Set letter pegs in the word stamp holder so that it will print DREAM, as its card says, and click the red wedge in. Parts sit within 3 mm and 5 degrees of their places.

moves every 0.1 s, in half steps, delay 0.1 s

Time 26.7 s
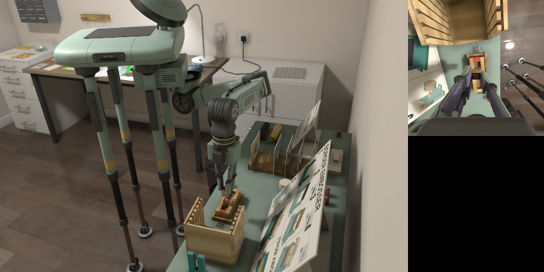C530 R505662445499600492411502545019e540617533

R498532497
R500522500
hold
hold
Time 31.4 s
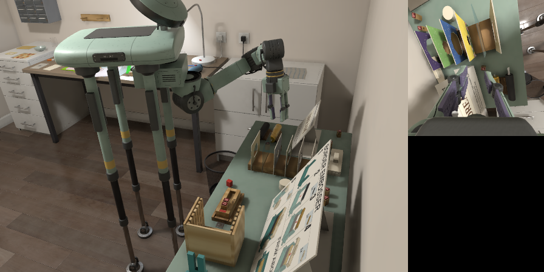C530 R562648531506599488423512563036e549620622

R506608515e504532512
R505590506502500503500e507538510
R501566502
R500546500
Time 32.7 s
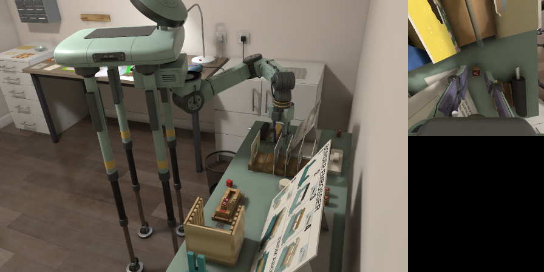C530 R564678535498600497424500565036e550629625

R499520498
R500516500
hold
hold
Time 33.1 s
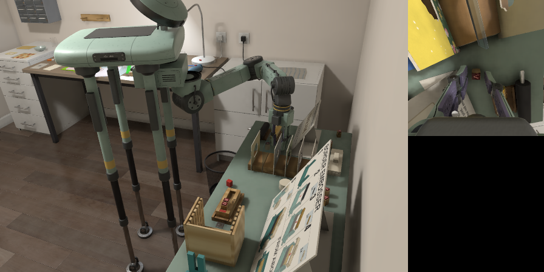C530 R564681535498600497424500564036e550632625

R500500500
hold
R500500500500500500479
hold
R500500500
hold
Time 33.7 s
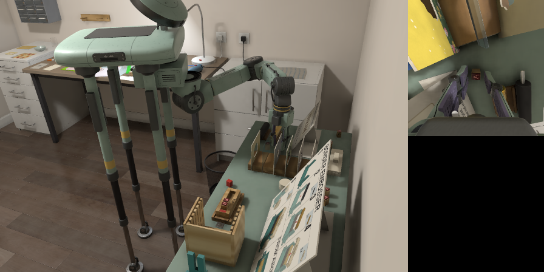C530 R564682535498600497424500564031e550632625

hold
hold
hold
R500500500500500500494
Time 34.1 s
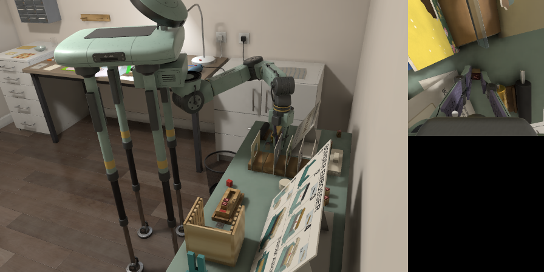C530 R564682535498600497424500564019e550632625

hold
hold
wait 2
R500486500e497486500
R500468500e496478498
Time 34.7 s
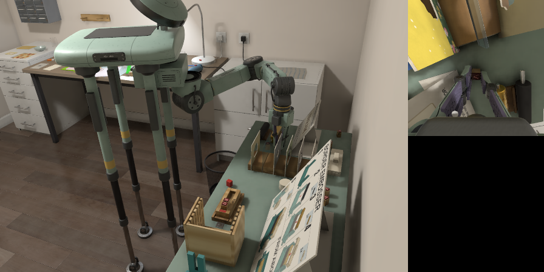C530 R564682535498600497424500564019e550632625

R500448500e495470494
R500434500e496468491
R502424499e494462489
R500418497e494462489
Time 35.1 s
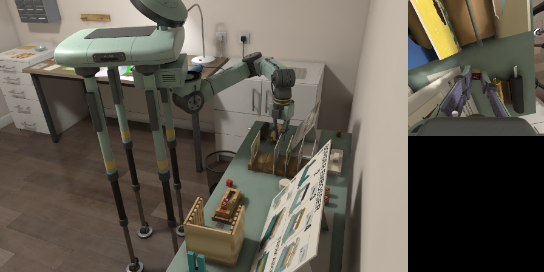C530 R564672535498600497424500565019e549626625

R498402494498500497500e492456486
R494386485494498492500e486446485
R487388465483496480500e481444491
R478404444472492469500
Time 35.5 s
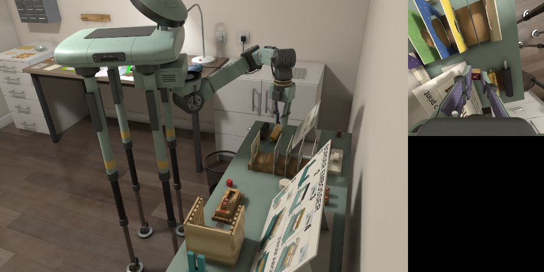C530 R564653534501600495423504564019e547617622

R466448421463490463500
R455484399458488464500e514514485
R441512387460488473500e529522461
R434520384463490487500e533516443
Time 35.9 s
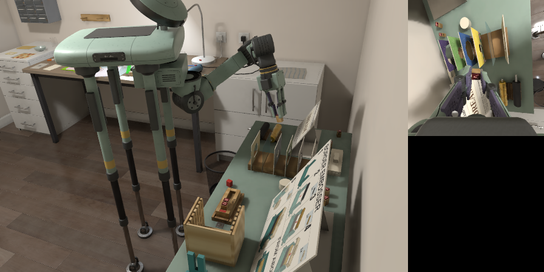C530 R559640522522595477424531556019e546612620

R427524388470492500500e542524419
R424528387476494508500e540522403
R422534391488494514500e529504389
R421536394499494518500e526510367
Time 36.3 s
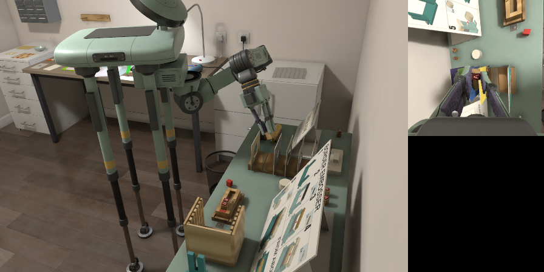C530 R543644496531585457422549540019e553615605

R418538396509492523500e517514345
R415546399523492528500e499504337
R414546404537492530500e474490330
R413546410545492531500e459498327
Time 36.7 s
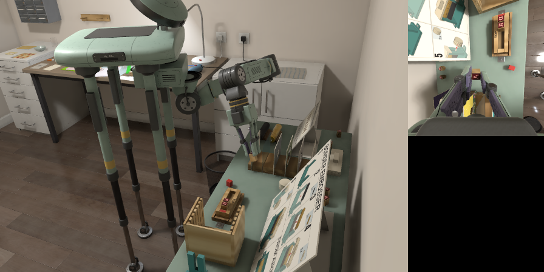C530 R527652475519591464414533538019e556616575

R427548425543492528500e455514352
R440548440535494524500e459524384
R465546466521496515500
R488538487
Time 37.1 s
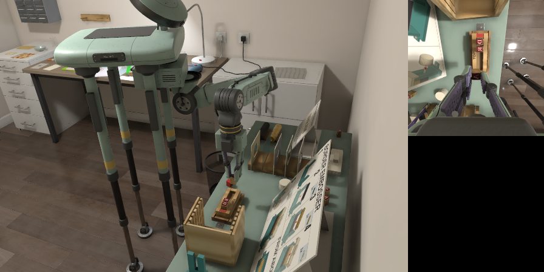C530 R511662459501600494408503539019e547618543

R500524500
hold
hold
hold
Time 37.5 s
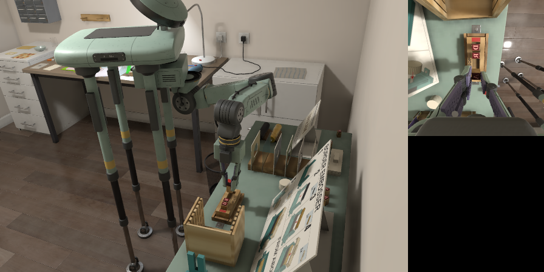C530 R510667457499600497408500538019e547621540

hold
R501510502
R502520503
R501526502
R500526500
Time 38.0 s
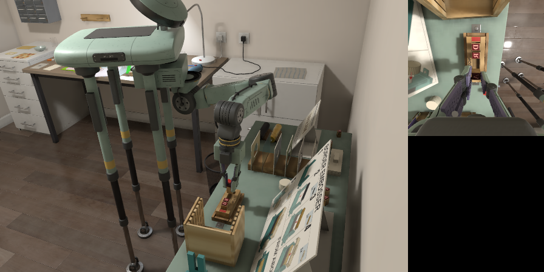C530 R510669457499600497408500538019e547622541

R500524500
R501522502
R500516500
R500512500e501500502
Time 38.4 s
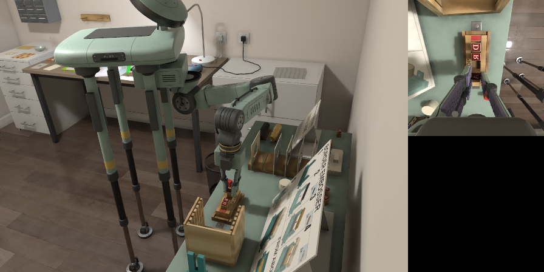C530 R510673457499600497408500538019e548625541

R500508500
hold
hold
R500500500500500500511
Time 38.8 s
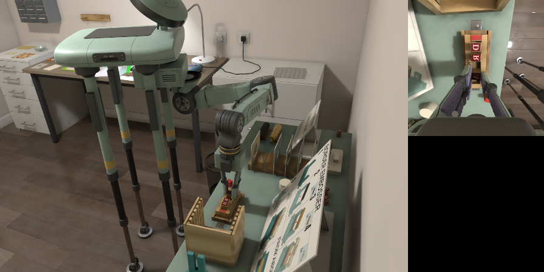C530 R510676457499600497408500538019e548625541

hold
hold
hold
hold
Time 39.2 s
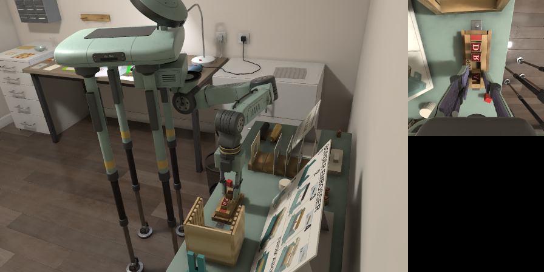C530 R510676457499600497408500538030e548625541

hold
R500486500500500500512
R501468502
R513444508495504496500
R530428517488508491500e508462541
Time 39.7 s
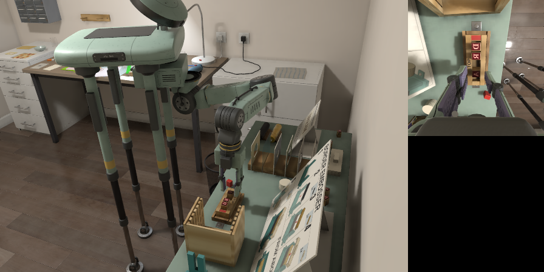C530 R510672458499600497408500538041e548624541

R562424536477514482500e523458582
R585432554468518477500e535470618
R602446564463522470500e540490645
R609454566465524466500e533506649
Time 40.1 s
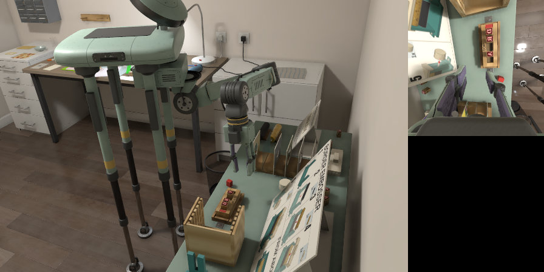C530 R524657466511597478413520546042e552617556

R610460565471524467500e524518639
R612462564476522468500e514524629
R614466560486520471500e505524614
R616466559494518472500e499524596
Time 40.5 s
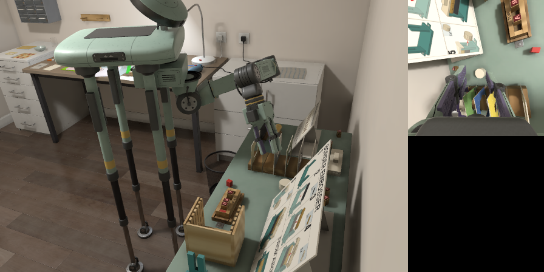C530 R546649479527586456430549552042e558620585

R618466555501518474500e493516575
R619468554508518477500e491510559
R620468551513518478500e491500539
R618470549519516481500e492494523
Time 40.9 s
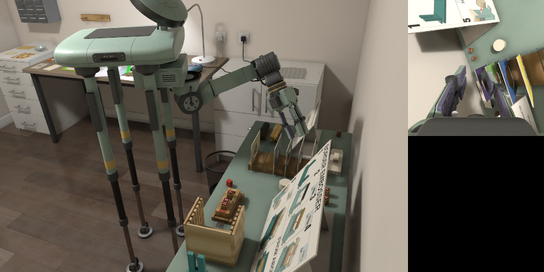C530 R570642490535581454447558562042e557623602

R622472554524516482500e492486513
R616480556525516484500e495488506
R616490563526518485500e495488506
R612504574529520489500
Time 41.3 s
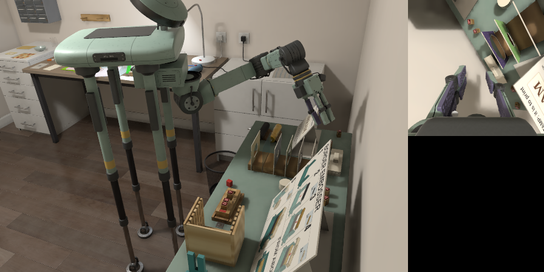C530 R592637500539583461460554574042e555622606

R593526583530520493500
R575548588530518497500
R560568595530518503500e497520530
R550576595529518506500e495524534
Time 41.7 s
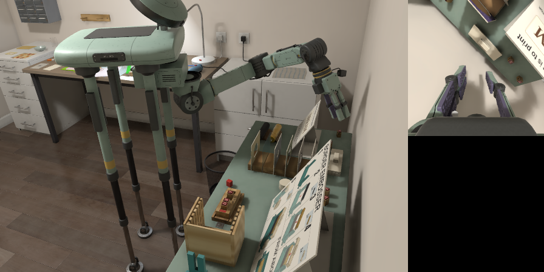C530 R613643519538589475475536590042e555623609

R543576592528518507500e494522532
R536568583523516508500
R525550561516510505500
R516530538512506503500
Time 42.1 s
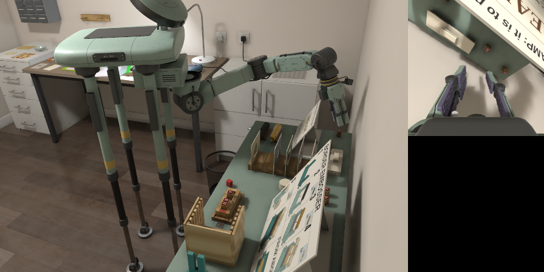C530 R622658537530594487485519597042e554628615

R507514517
R504504505
hold
hold
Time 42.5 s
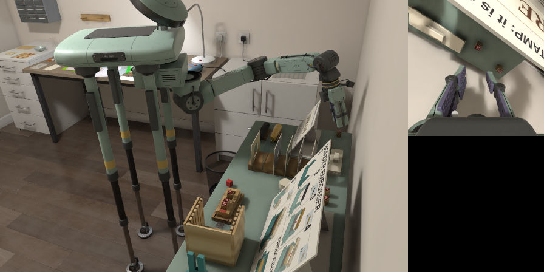C530 R623661540529595490487515598042e554629616

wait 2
R503506508503504500494
R510512520506510501500
R520524540514520502500
R527530557520530503500e496504511
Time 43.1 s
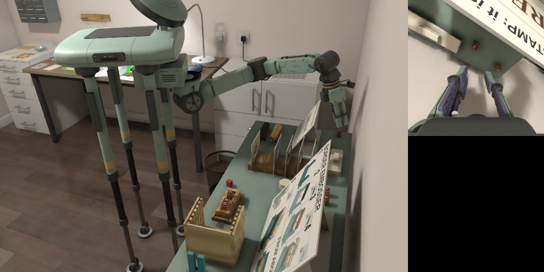C530 R625662543529595491491512599036e554630616

R534528569522536506500e496500508
R535522571523536508500e498498501
R524528549518526507500e504502495
R512540523511514504500
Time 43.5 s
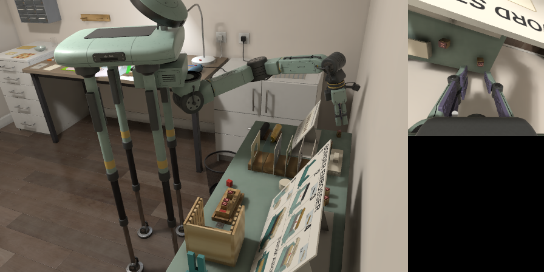C530 R631667555524597498512499599036e554630617

R505540506
R501532502
R500516500
R500506500
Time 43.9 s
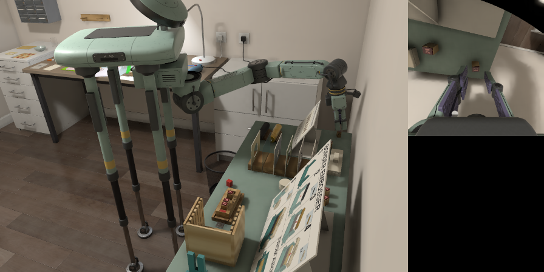C530 R632675558522598502519494598036e554633617

hold
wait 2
R500508500
R500516500
R500522500500502500500
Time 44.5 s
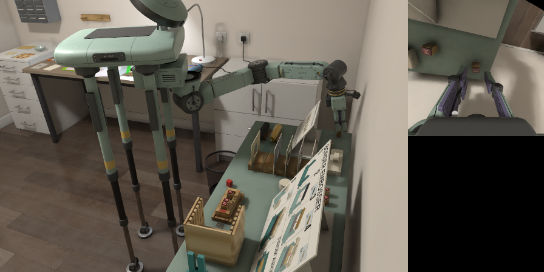C530 R632676558522598502519494598036e554634618

R500524500
R501522502
R501518502
hold
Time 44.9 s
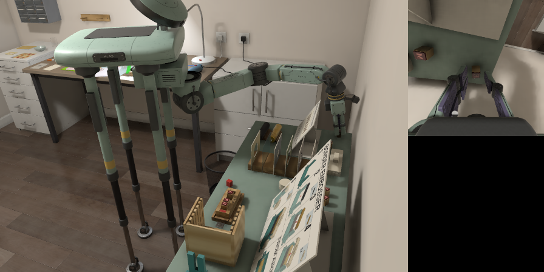C530 R632681558522598501519494598036e554637618

hold
R500500500
hold
R500500500500500500479
hold
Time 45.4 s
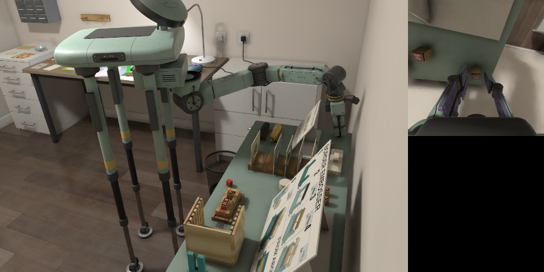C530 R632681558522598501519494598036e554637618

hold
hold
hold
hold
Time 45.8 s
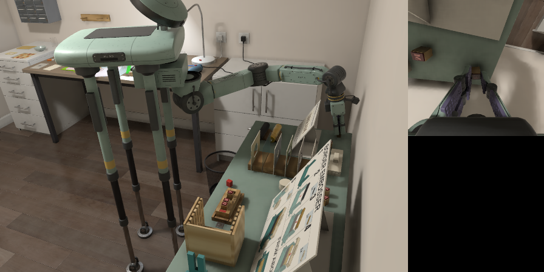C530 R632681558522598501519494598019e554637618

hold
R500500500500500500494
hold
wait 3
R500486500
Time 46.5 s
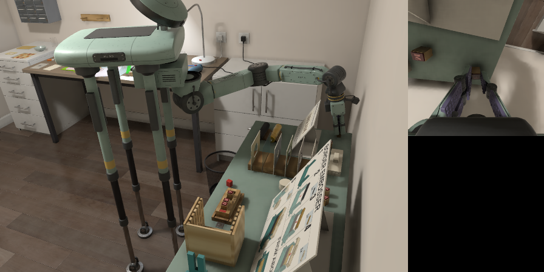C530 R632681558522598501519494598019e554637618

R500470500
R500448500
R499436498e497462490
R496430491499502498500e496458491
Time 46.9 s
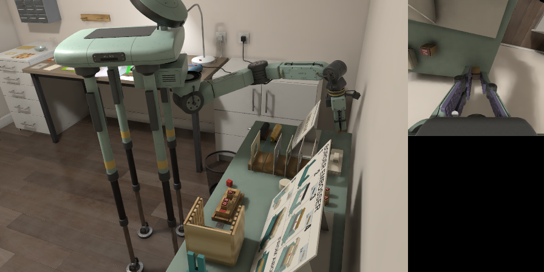C530 R632674558522598501519494598019e554635618

R487432480498506494500
R471436454494514485500
R454438427491522474500
R441434407488528467500e483482525
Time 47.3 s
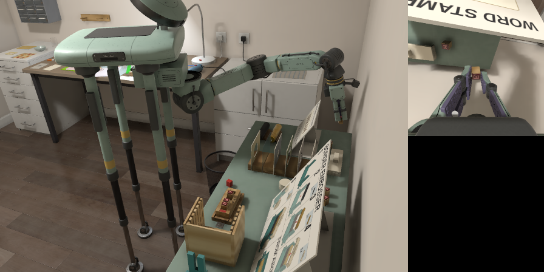C530 R628660551529596497526495597019e553628617

R439436404488530467500e486482518
R436442403491530467500e492484509
R432444401493532468500e496484501
R425452402496532471500e498482491
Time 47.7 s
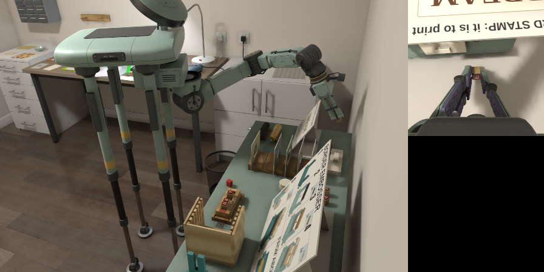C530 R615648532549585483544493590019e550624621

R417462405497534475500e501484484
R408474406502534479500e505484476
R403484413505534484500e507482470
R398494416507536490500e510484463
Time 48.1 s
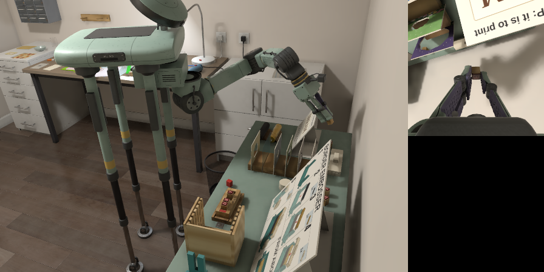C530 R598641512558576469562484577019e550620618

R394504421509538496500e510486460
R392512425512538499500e511488454
R389518428513538500500e512490446
R388522429516540501500e514490438
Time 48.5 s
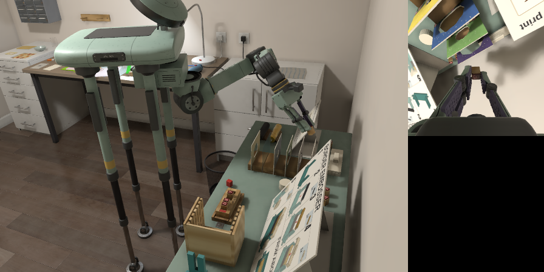C530 R576642497552576460578476557019e552617610

R386522430518540504500e512486429
R390522432519540506500e515500416
R388526429520542507500e521522397
R393528430522540509500e515522392
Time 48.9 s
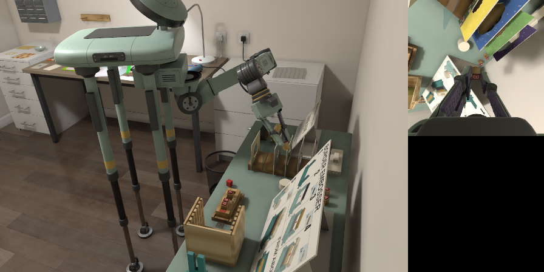C530 R553646482538582458591473530019e555615595

R390528429526542511500e502508384
R389528431527544513500e492502384
R390530429526544515500e486508384
R390534429525544517500e480516383
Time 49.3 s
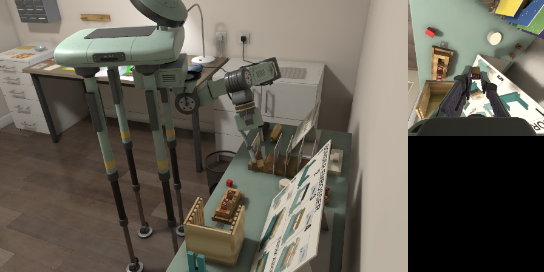C530 R531652468520591465597478497019e556617572

R393538433523544518500e474524385
R411546444517538517500e477530408
R435550459512528513500e484534435
R463548477506516508500e495532466
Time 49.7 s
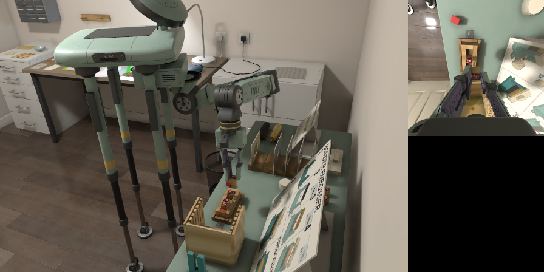C530 R511660455500597477594492467019e551621549

R487538492e502518493
R500522500e505512504
hold
hold
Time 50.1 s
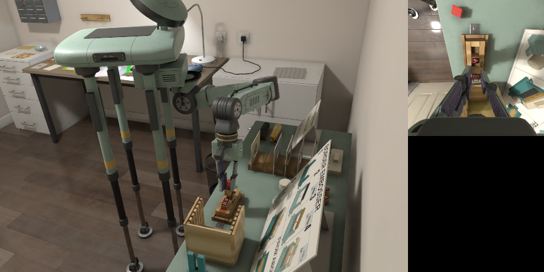C530 R508667454497598478592494462019e551626545

hold
R500500500
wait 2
R500508500
R500516500
R500522500
R500524500
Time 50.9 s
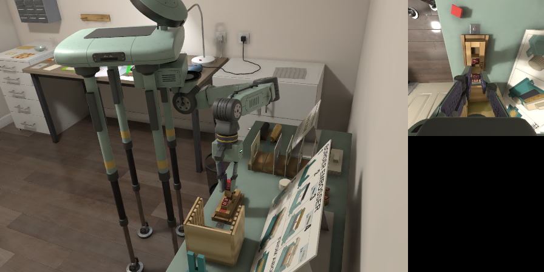C530 R508668454497598478592494462019e551627545

R500522500
R500518500
R500516500
R500516500
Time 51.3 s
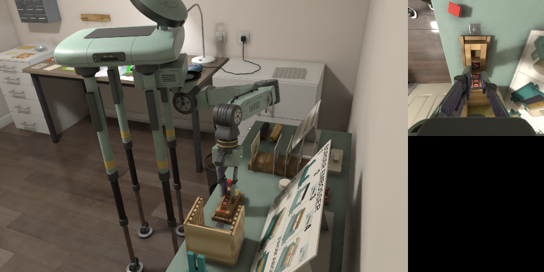C530 R508672454497598478592494462019e552629545

R500514500
R500510500
hold
hold
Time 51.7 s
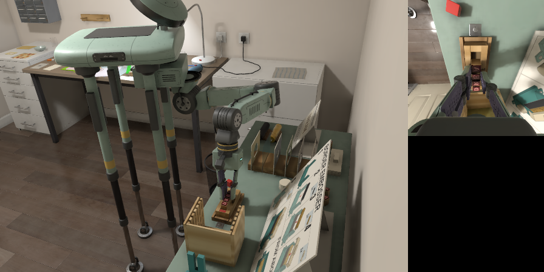C530 R508675454497598478593494462019e552631545

hold
R500502500500500500511
hold
hold
hold
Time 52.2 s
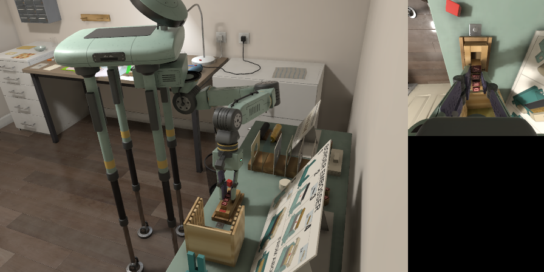C530 R508676454497598478593494463024e552631545

hold
hold
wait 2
R500486500500500500506e498484504
R504470502500498500500
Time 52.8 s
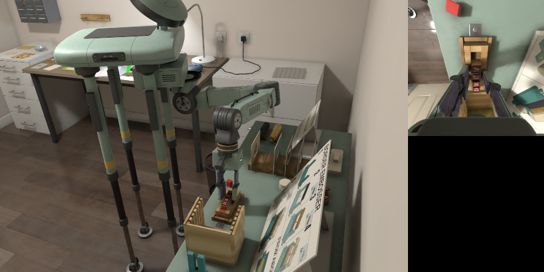C530 R508676454497598478593494462030e552631545

R522454513496486498500
R543450525490470497500
R569454539485454496500
R583460548480444497500e523474592
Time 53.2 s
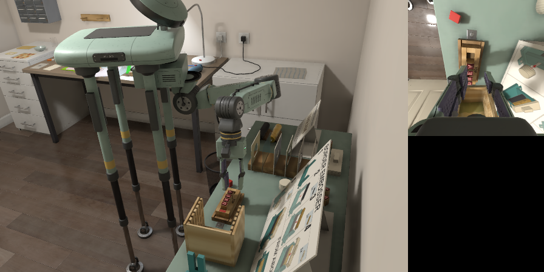C530 R514666457502596474597491476036e553626550

R589466553477440499500e521476602
R593468555474438499500e517486600
R595468554474438502500e514496599
R595470551475440506500e508500591
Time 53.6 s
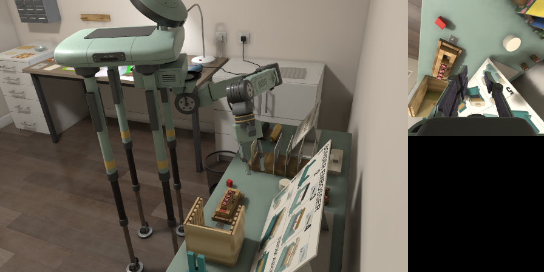C530 R532659468517591462597490520036e557622570

R600468551476442508500e504502589
R605466554477440509500e501506582
R609464553477440512500e496506572
R611464552479440515500e495506561
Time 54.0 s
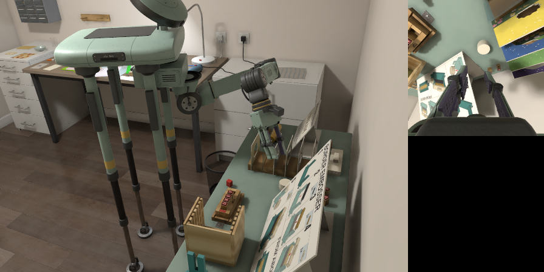C530 R553652479529585456580503559036e559623588

R614464550482442516500e493500545
R616462549486440518500e492492533
R614464550489440518500e493488520
R610466551490440520500e494486512
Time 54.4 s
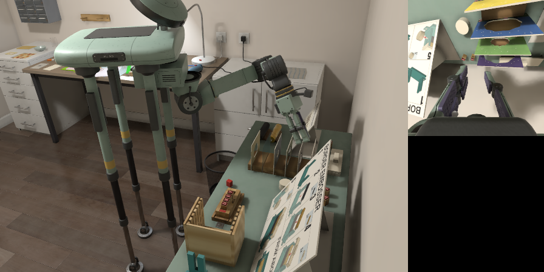C530 R577645489536584460547521586036e557623599

R599474553491440522500e495486506
R596480559492438523500e495486504
R582490561493440525500e496488501
R571496562496440525500
